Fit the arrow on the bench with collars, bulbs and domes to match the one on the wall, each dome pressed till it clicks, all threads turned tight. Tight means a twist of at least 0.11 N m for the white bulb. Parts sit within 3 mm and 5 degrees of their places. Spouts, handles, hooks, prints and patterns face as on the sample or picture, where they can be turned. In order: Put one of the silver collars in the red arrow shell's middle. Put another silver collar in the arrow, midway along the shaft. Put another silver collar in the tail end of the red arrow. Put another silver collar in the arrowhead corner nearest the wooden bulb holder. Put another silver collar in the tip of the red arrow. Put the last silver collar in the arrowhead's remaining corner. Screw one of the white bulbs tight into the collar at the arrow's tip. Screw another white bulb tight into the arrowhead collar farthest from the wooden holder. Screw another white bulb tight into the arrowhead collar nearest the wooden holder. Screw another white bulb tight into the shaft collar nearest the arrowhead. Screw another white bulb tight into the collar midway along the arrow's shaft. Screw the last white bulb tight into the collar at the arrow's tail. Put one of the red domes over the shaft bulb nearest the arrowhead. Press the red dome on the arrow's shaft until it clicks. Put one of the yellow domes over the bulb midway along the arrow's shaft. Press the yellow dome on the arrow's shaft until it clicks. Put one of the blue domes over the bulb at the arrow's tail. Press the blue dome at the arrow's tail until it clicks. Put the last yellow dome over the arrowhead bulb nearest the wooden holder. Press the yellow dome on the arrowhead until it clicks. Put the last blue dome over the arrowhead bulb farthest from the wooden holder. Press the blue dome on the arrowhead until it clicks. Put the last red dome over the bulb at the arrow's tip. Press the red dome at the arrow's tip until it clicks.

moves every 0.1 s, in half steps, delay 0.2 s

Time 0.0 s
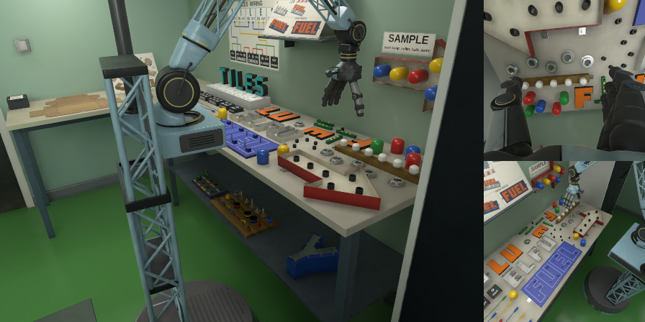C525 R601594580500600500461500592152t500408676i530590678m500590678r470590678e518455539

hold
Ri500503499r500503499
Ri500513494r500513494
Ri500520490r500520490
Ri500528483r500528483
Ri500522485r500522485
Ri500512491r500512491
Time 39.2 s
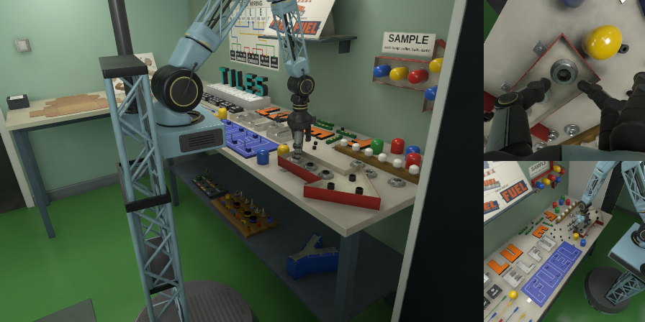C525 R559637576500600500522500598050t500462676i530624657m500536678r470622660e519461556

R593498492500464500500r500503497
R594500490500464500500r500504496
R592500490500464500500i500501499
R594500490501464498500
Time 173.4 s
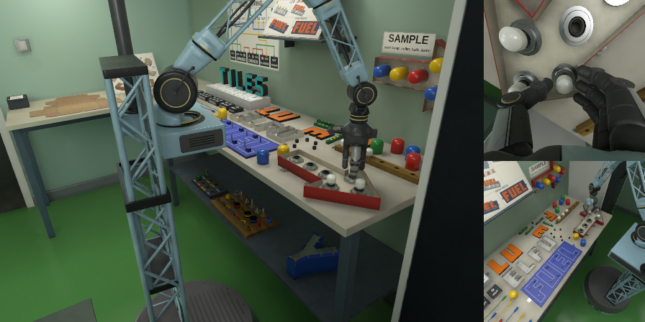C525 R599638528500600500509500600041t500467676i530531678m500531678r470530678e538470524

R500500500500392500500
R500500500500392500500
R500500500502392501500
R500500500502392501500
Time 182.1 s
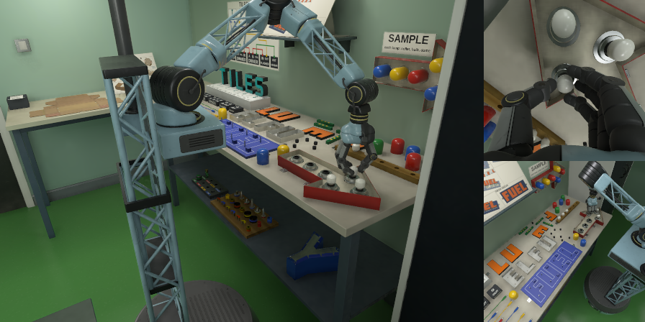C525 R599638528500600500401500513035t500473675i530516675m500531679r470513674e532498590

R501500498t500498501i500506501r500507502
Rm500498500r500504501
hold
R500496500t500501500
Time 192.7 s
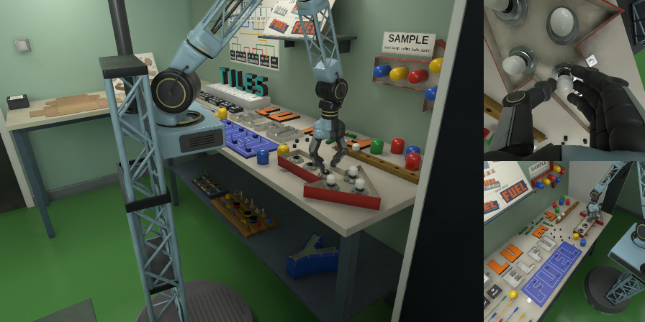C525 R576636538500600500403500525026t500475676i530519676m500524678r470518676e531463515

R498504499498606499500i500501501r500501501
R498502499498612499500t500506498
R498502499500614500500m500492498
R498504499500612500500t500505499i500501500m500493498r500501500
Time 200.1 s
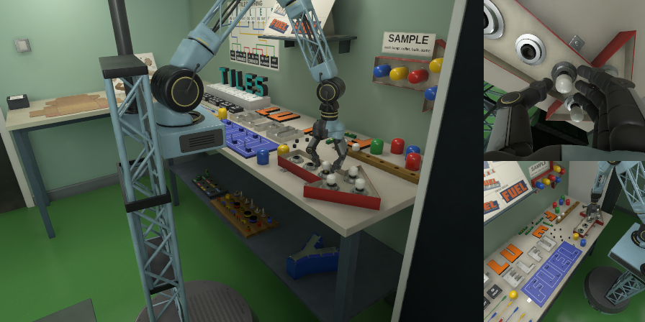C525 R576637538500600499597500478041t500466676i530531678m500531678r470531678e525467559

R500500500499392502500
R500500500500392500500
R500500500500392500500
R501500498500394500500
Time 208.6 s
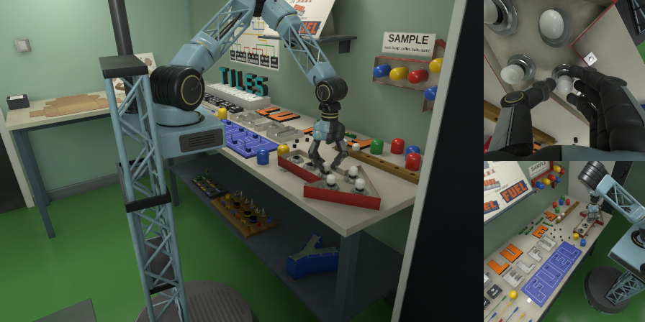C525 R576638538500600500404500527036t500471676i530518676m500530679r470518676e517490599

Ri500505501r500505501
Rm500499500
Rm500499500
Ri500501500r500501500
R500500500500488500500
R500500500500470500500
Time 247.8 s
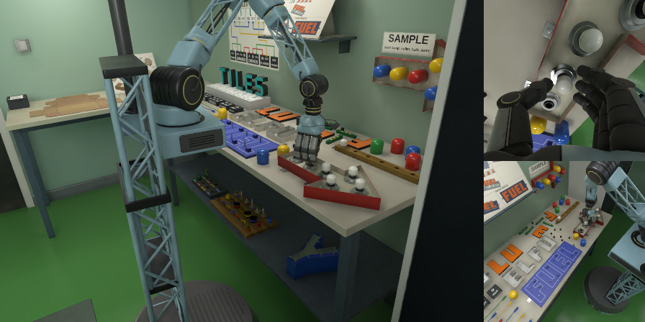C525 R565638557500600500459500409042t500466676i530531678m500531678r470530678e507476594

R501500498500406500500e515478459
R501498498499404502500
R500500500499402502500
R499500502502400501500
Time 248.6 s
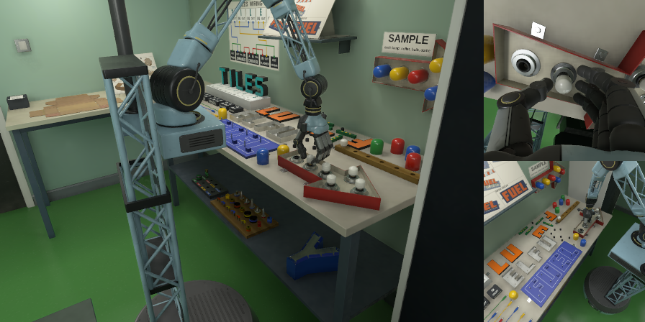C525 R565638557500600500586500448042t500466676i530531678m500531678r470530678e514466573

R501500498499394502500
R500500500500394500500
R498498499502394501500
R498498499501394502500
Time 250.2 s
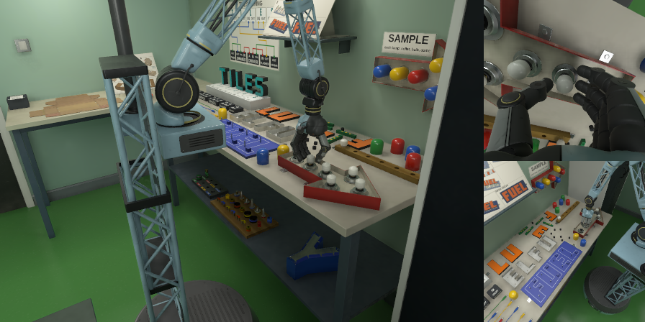C525 R565638557500600500420500560042t500466676i530531678m500531678r470530678e527461537

R501500498500414500500
R500500500502442501500
R499500502502470501500
R500500500500490500500
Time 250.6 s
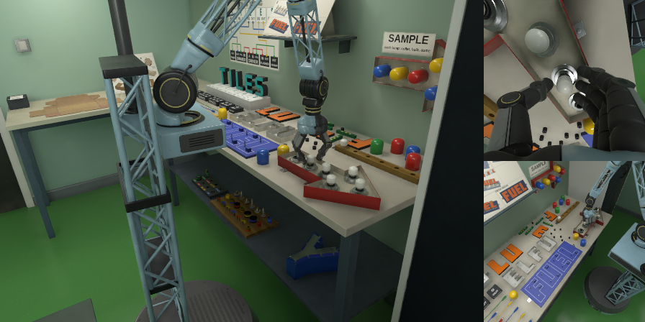C525 R565638557500600500400500495042t500466676i530531678m500531678r470530678e529463528

hold
hold
Rt500501500m500499500
Rt500504500i500496500m500495500r500497500
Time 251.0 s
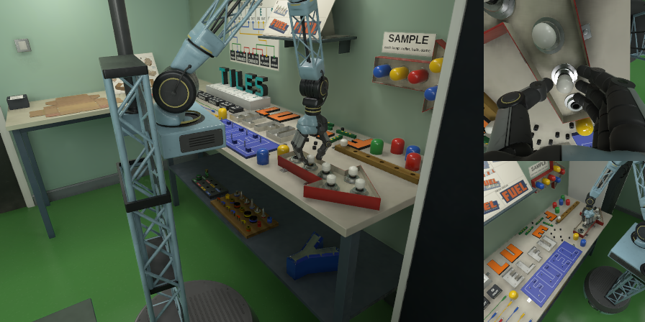C525 R565638557500600500401500487042t500466676i530531678m500531678r470530678e530463526

Rt500508500i500493500m500492500r500493500
Rt500510500i500490500m500490500r500490500
Rt500502500i500499500m500499500r500500501
Rt500506498i500498499m500497498r500499499
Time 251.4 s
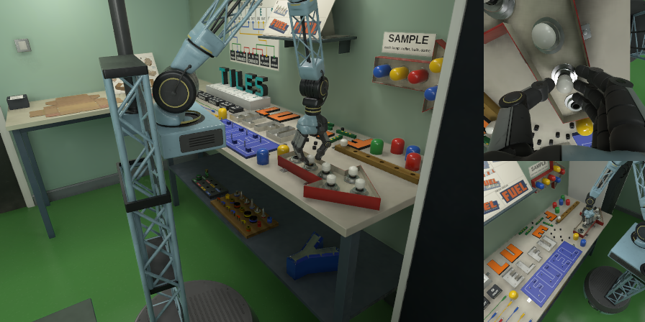C525 R565638557500600500401500487032t500471676i530526678m500526678r470526678e530463526

Rt500514494i500495498m500492497r500496498
Rt500522491i500490497m500487496r500490497
Rt500520492m500487496
R498498499500510500500t500520492i500492498m500484496r500492498
R496498499500526500500t500520492m500482495
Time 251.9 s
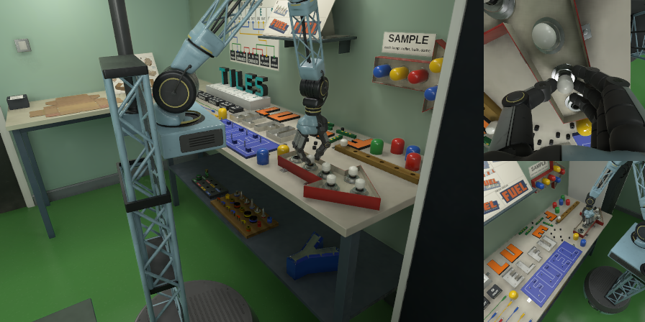C525 R565638557500600500401500487026t500476675i530519676m500526678r470520676e530463526

R496498499500556500500i500496499r500496499
R496498499500586500500m500481494
R496498501500602500500t500520492m500481495e481490553
R496498501500606500500i500499500r500499500
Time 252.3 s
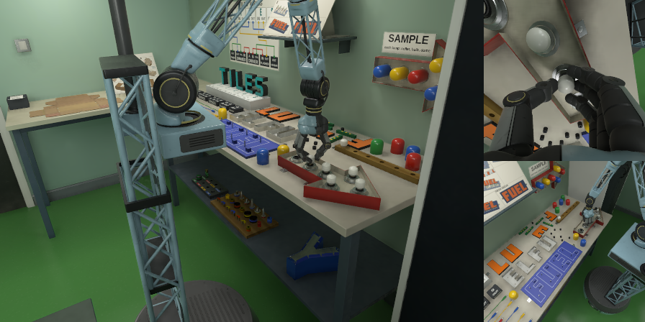C525 R566638557500600500400500508025t500478675i530512674m500526678r470513674e530463528

R496498501498608499500
R497498503498608499500
R497498503499608498500t500521492i500499500m500480494r500499500
R497498503499608498500
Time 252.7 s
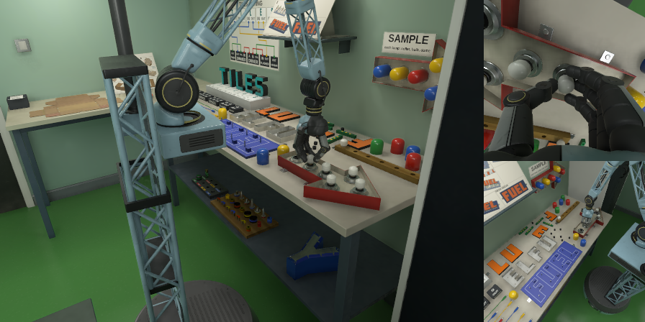C525 R565638557499600500433499574025t500478675i530511674m500526679r470511674e527462537

R499498504500608500500
R501498504500608500500
R501498504498608499500
R501498504498606499500t500519492e480504557
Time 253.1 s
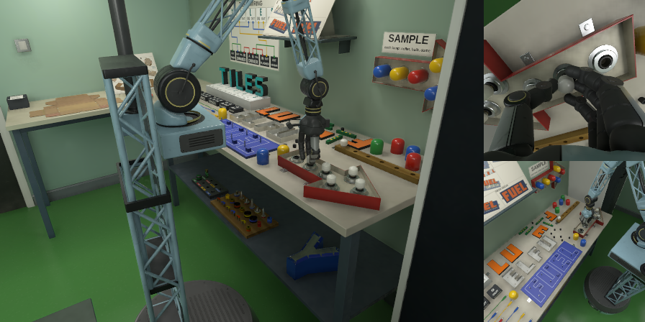C525 R565638556499600500514500599025t500478675i530510674m500526679r470511674e523461548

R503498505498606499500
R503498503501608498500t500518492i500501500m500481494r500501500
R505496504501608498500
R505496504498608499500t500518493
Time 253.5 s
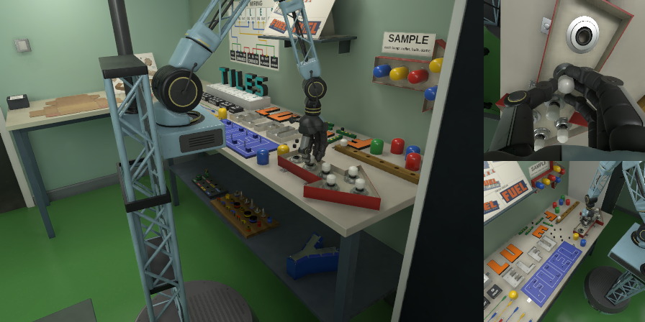C525 R564638557499600500580501561025t500478675i530510674m500526679r470510674e520462557

R506496502498608499500
R506496500498608499500t500519492e477514560
R506496500501608498500
R507496498501608498500e477518560
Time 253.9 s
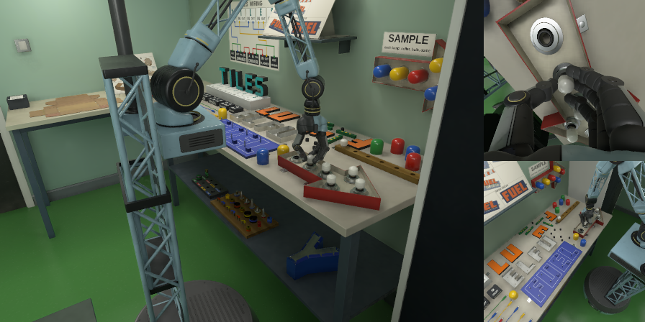C525 R564638557500600500599500487025t500478675i530511674m500526679r470511674e516465568

R507496498500606500500
R507496498498604499500
R508496500499604498500
R512496501499602498500t500520491m500484495
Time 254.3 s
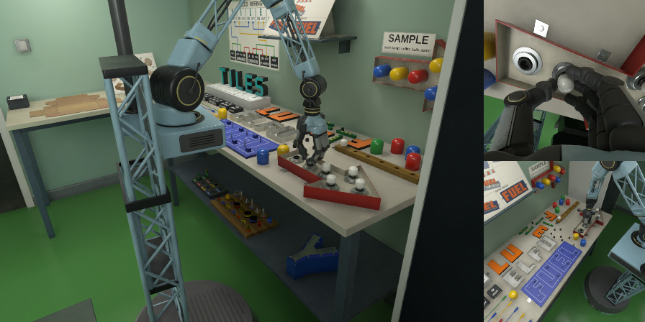C525 R564638557499600500569501428025t500478675i530511674m500526679r470511674e513468577

R516496500501600498500m500485496
R517496498501600498500t500518492i500502501
R514496494499600498500e482530549
R515496492499598498500t500517493m500485495e482532549
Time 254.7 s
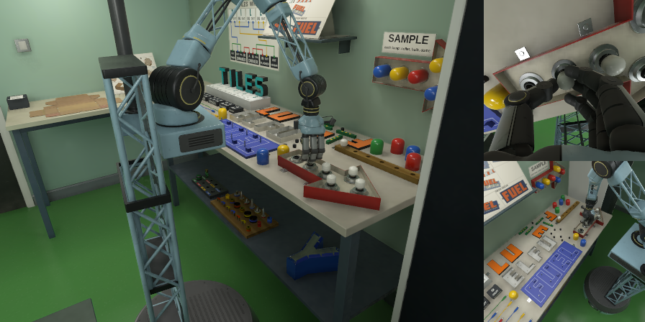C525 R563638558499600500497500400023t500479675i530508673m500525679r470511674e508473590

R513496489499598498500i500505502e485530541
R510498486499590498500t500516494m500484495r500501501e489526534
R508498486499580498500t500515494m500484495e490522528
R506498485499562498500i500505502e494518521
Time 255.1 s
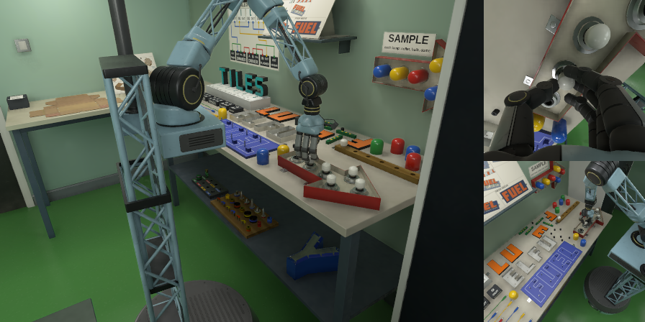C525 R564638559499600500441500419023t500480675i530507673m500526679r470511674e505478597

R504498485499544498500i500505502r500501500e496514514
R505498483500526500500
R502498484500514500500t500514494i500506502m500485495
Rm500485496
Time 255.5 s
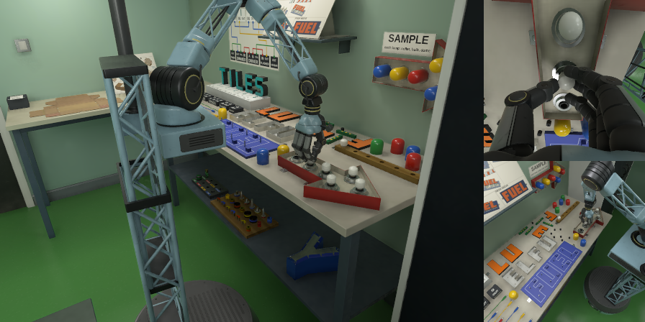C525 R565638559500600500412500452024t500479675i530508673m500526679r470513675e503482602

Rt500515494i500502501
Rt500514495m500486496
Rt500506498i500499500m500494499
Rt500499500m500501500
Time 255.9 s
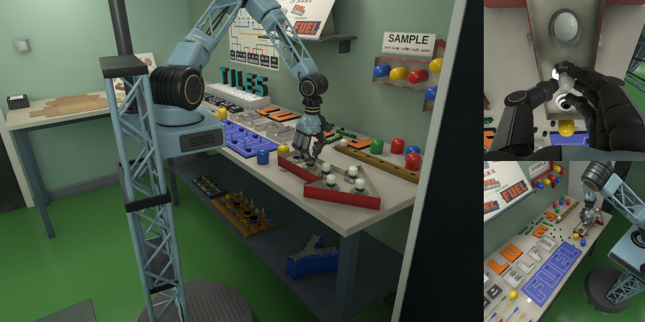C525 R565638559500600501411500455024t500479675i530513675m500526679r470513675e503482603

Ri500500499r500501500
Ri500501500
Rt500501499i500502500m500501500r500502500
Rt500500499i500503500m500503499r500503500
Rt500496499i500509501m500505499r500509501
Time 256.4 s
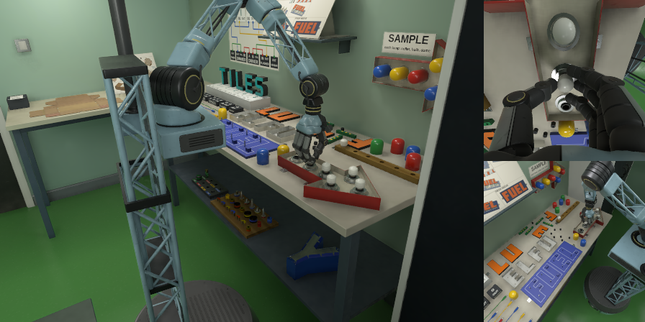C525 R565638558500600500410500456029t500476676i530512675m500528680r470514675e503482602

Rt500491500i500515502m500507499r500514502
R499500498t500489500i500514502m500504499r500513502
Rt500493501i500510502m500500499r500509502
Rt500498500i500506501r500505501
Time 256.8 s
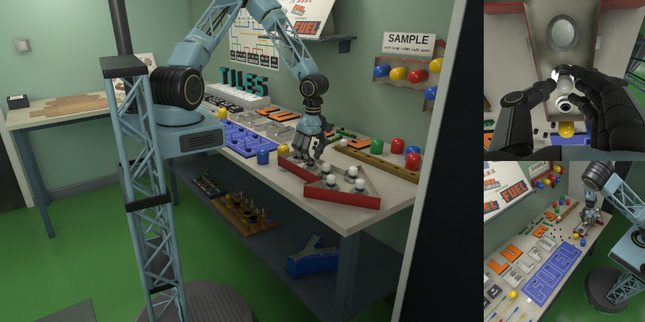C525 R565638557500600500410500456040t500470675i530523676m500533679r470524676e503482602

Ri500503501m500498500r500503501
Rt500501500
hold
R500492500
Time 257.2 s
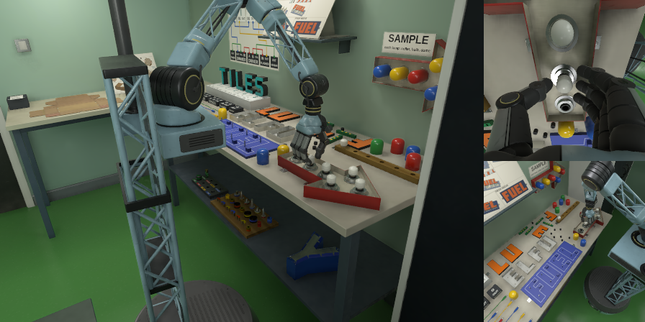C525 R565638557500600500410500456043t500466675i530531678m500532678r470531678e503482602

R502482501500498500500
R507464506500488500500
R515452514500474500500
R526456528500452500500
R536470541500432500500e491484489
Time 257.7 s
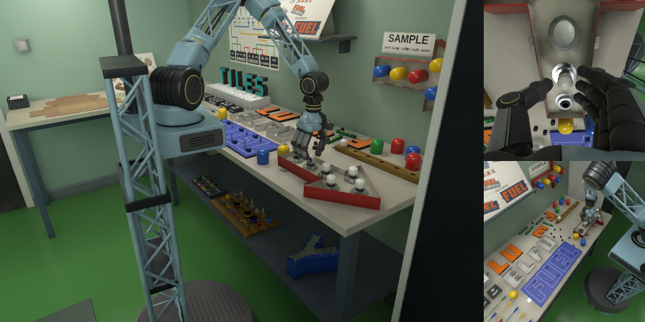C525 R565634558500600500412500453042t500466676i530531678m500532678r470531678e501479601

R546484550500418500500
R548496553500410500500
R550500551500408500500
R550500551500408500500
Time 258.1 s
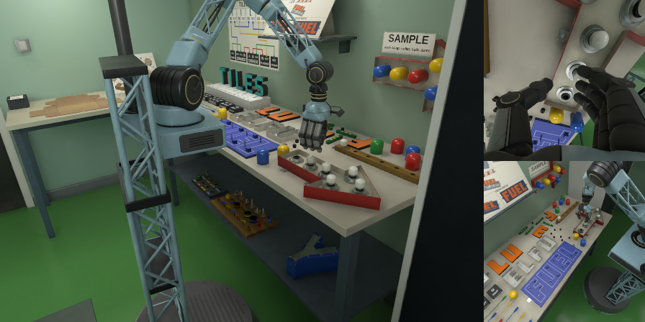C525 R572627566500600500442500419042t500466676i530531678m500532678r470531678e499475599

R549500555500410500500e525504486
R547500554500410500500e527506487
R548500553502408501500e529506483
R550500551502408501500
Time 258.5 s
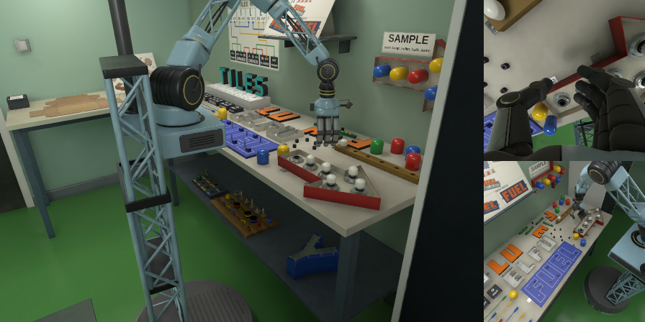C525 R583627577500600500506500400042t500466676i530531678m500532678r470531678e504475595

R550500551502410501500
R548498553502410499500
R548498553502408499500
R548500553500408500500
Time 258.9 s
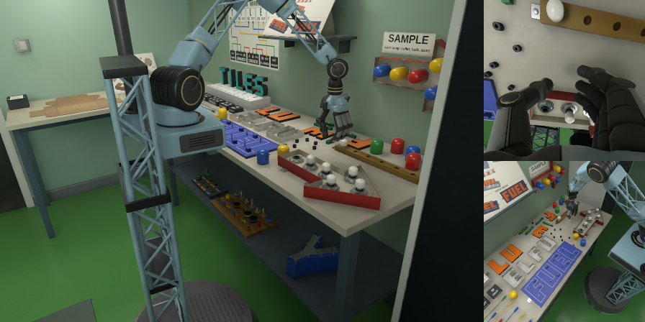C525 R595627590499600499573500432042t500466676i530531678m500532678r470531678e513478591

R550502553500410500500e536520489
R548502553502410501500e537522487
R546510550502414501500
R542520543502422499500
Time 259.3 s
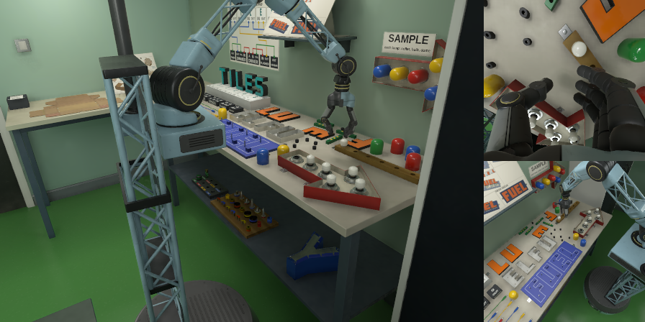C525 R605627601499600499600500493042t500466676i530531678m500532678r470531678e521482588

R532528534502442499500
R521524522501462498500
R508518510500480500500
R501510502
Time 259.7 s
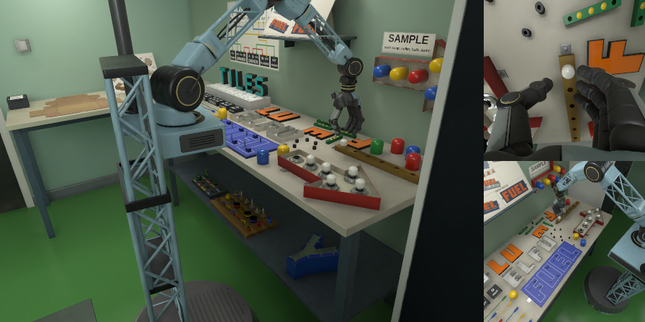C525 R613631609500600500591501542042t500466676i530531678m500532678r470531678e528489586

R501506498
R500504500
hold
hold
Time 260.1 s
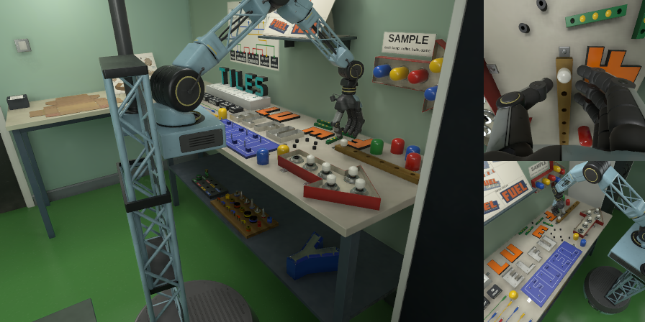C525 R613633610500600500588501547042t500466676i530531678m500532678r470531678e529490586

hold
R499516498
R498534499
R498540499
